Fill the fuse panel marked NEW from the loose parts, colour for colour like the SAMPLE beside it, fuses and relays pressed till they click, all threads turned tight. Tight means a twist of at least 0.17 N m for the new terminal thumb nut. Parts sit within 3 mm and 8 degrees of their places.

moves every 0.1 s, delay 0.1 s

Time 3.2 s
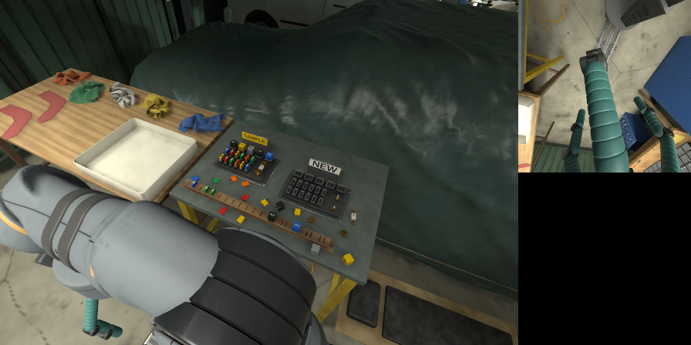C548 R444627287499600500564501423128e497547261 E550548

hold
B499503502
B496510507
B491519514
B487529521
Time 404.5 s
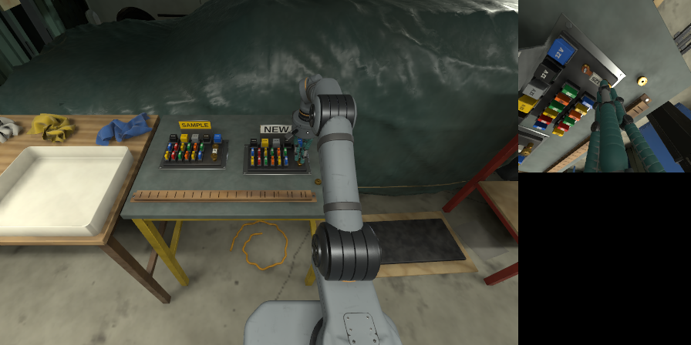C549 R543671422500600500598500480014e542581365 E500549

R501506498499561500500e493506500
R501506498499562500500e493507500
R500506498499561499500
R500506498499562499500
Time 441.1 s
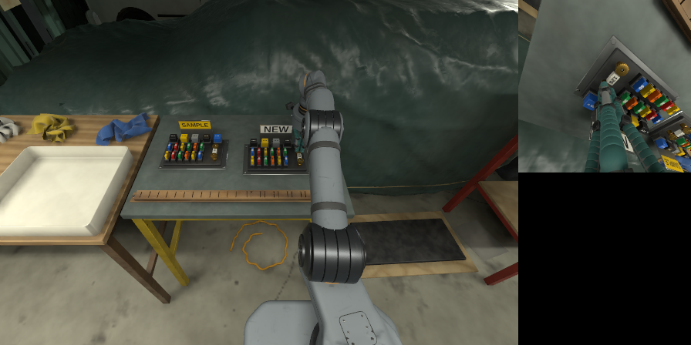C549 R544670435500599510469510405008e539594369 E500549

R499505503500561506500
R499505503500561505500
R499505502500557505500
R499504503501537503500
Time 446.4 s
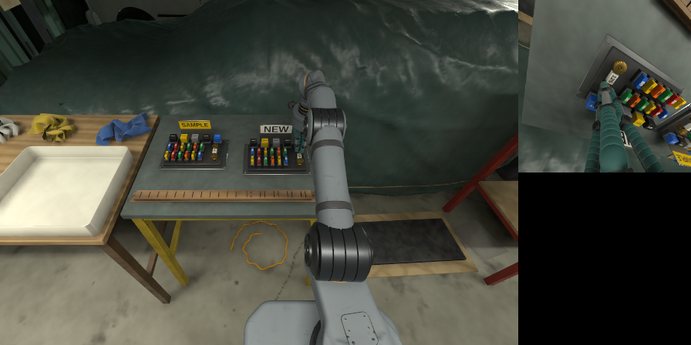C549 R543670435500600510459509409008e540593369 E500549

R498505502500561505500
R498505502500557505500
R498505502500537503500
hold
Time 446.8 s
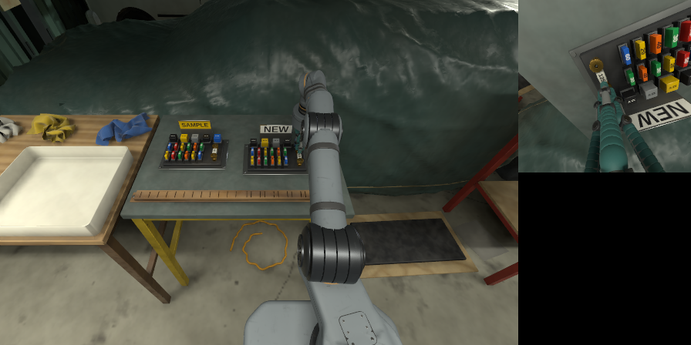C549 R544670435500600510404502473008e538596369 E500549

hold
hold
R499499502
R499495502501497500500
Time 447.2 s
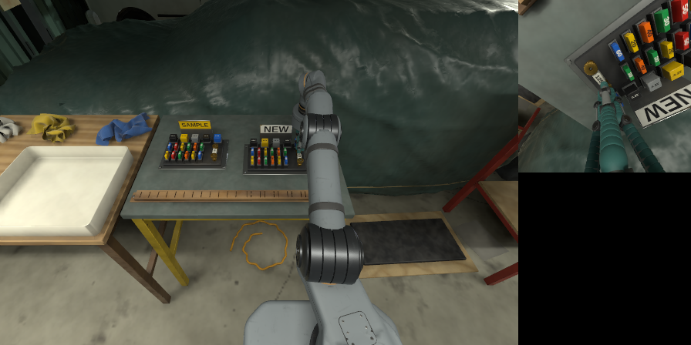C549 R543670435500600510401502485008e538597369 E500549

R499494502501476498500
R500496500500453496500
R501499500500442495500
R501501501500440494500
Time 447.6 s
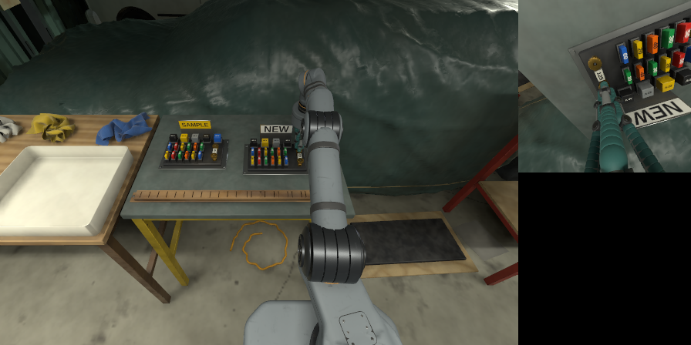C549 R543668435500599510413505452008e539594369 E500549

R499500501500441495500
R499499500500440495500
R501500500500440495500
R500500500500440495500
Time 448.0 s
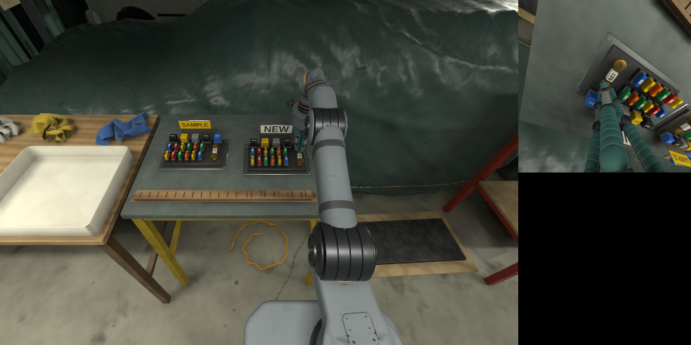C549 R543668435500600510483510402008e541592369 E500549

R500500500500441495500
R500500500500441495500
R500500500500440495500
R500500500500440495500
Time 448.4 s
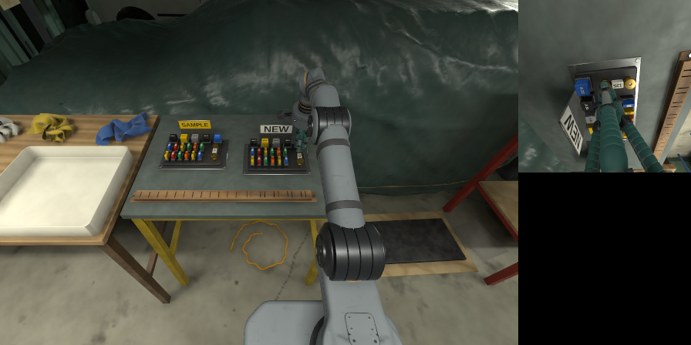C549 R543668435500600510566507426008e543592369 E500549

R500500500500439495500
R500500500500440494500
R500500500500441494500
R500501499500440495500
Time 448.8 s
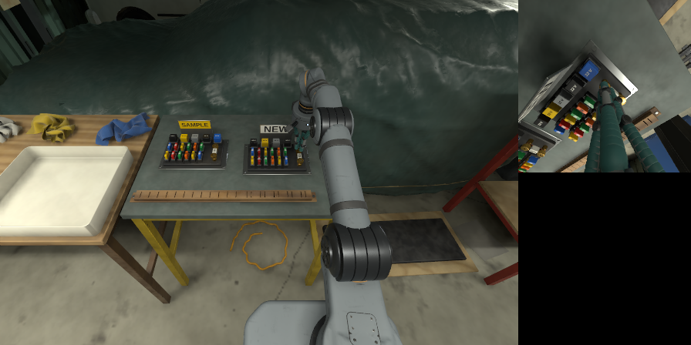C549 R543668435500599510600499505008e544592369 E500549

R500501499499440495500
R500500500500440494500
R500500500500441494500
R500500500500440494500
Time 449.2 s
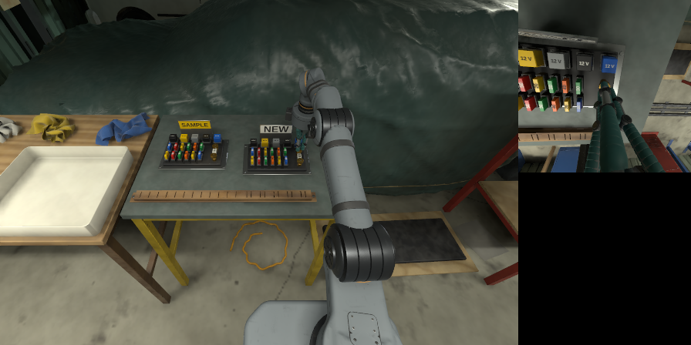C549 R543669435500599510558492581008e545592368 E500549

R500500500499440495500
R500501500499445495500
R500506500500465497500
R500509499500491499500
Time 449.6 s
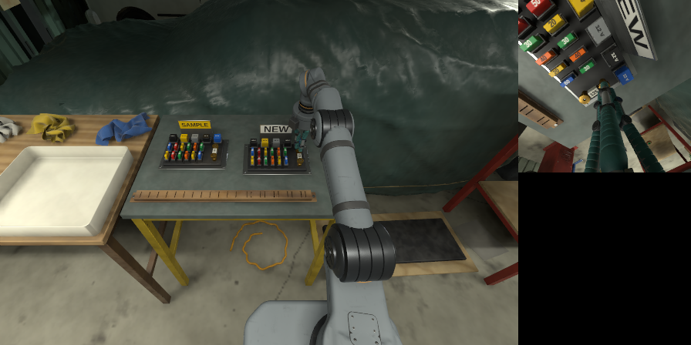C549 R543669435500600510476491596008e545594369 E500549

R501507500500523502500
R500505501500547504500
R499505501500558505500
R498505501500561506500
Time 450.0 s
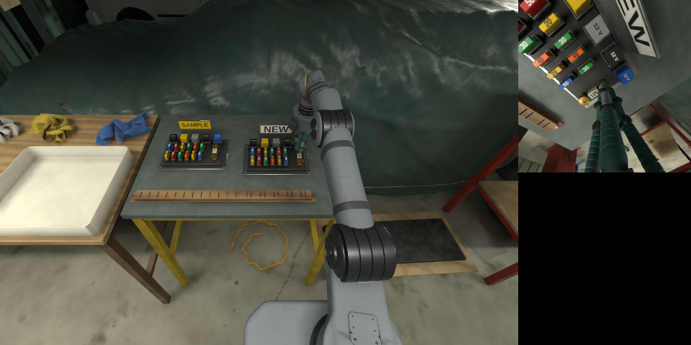C549 R544670435500599510498490599008e545594369 E500549

R498505501500562506500e501501499
R499505502500562506500
R499504502500561506500
R499505502500561506500
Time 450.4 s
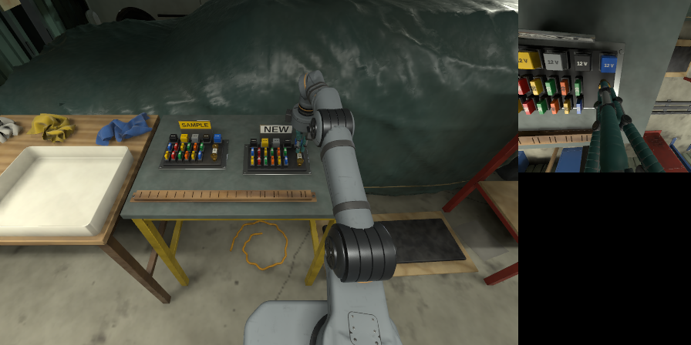C549 R543670435500600510577494563008e545593369 E500549

R499505502500561506500
R500505502501561505500
R500504503501561505500
R499505502500561506500
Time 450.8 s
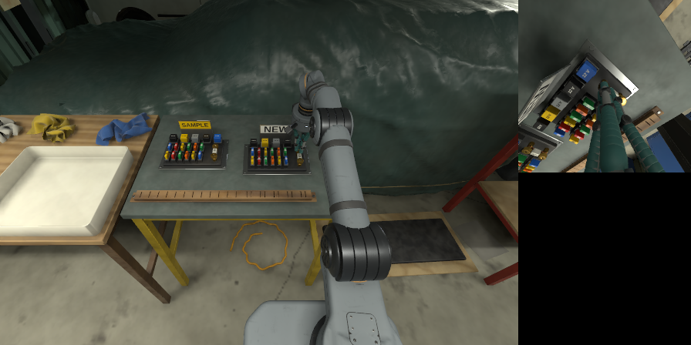C549 R543670435500599510598502480008e544592369 E500549

R498505502500560506500
R498505502500561506500
R499505503500561505500
R499505503500561505500
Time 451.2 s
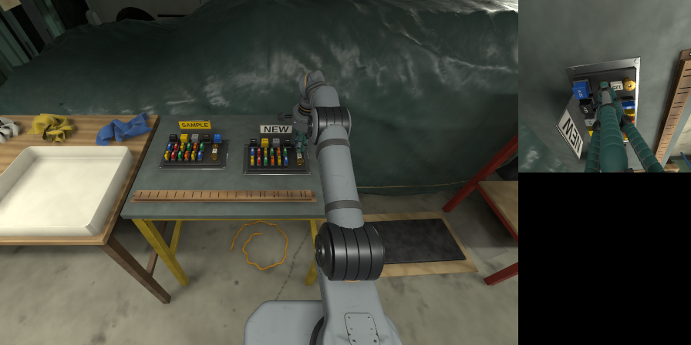C549 R543670435500600510545509411008e543592369 E500549

R499505503501561505500
R499505503501561505500
R499505503500561505500e498503499
R499505502500561506500e498503500
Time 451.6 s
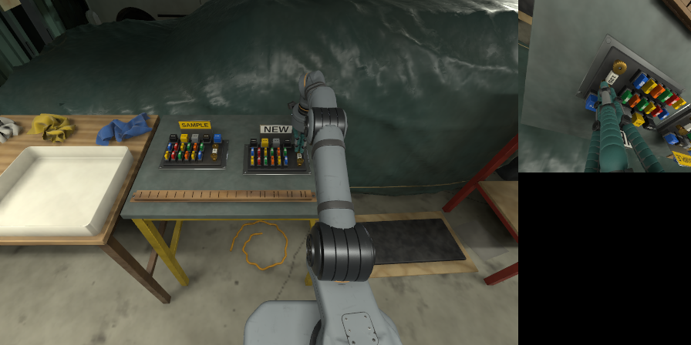C549 R543670435500599510459509409008e540593369 E500549

R499505502500561506500
R498505502500557505500
R498505502500537503500
hold
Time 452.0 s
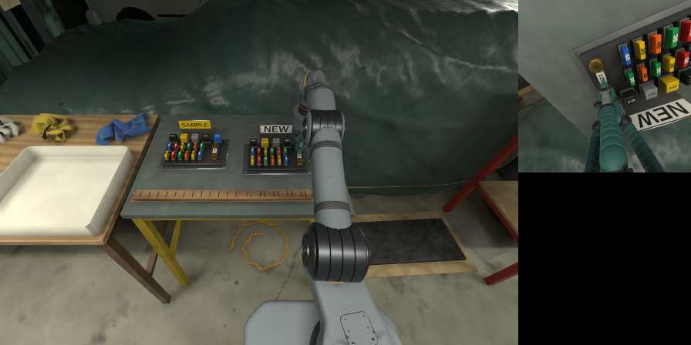C549 R544670435500600510404503473008e540594369 E500549

hold
hold
R499499503
R499495503500497500500
